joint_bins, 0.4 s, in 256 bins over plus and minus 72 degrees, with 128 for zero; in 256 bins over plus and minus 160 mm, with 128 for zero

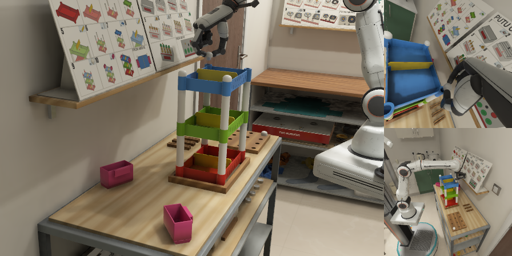R joints -14 13 81 13 77 -84, 607 271 404, 1 4 -100, 38 92 4, 9, tips 24 46 154, 26 89 156, 9 64 89, -14 60 80, -31 59 73. Torso joints 520. Base. Camera -497 1471 667, 66 -68 -31, -71 -71 3

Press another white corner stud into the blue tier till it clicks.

128 128 128 128 128 128 0 130 128 127 128 129 129 128 128 128 128 128 128 128 128 128 128 128 128 128
